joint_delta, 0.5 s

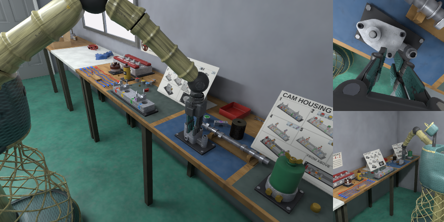R joints 127 7 -18 82 14 -46 131, 842 -451 98, 0 0 -100, 38 -92 0, 20. Torso joints 653. Base. Camera 336 -1075 641, 43 75 -49, 87 -49 2

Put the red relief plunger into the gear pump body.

R566505508500449442444500 B500500500
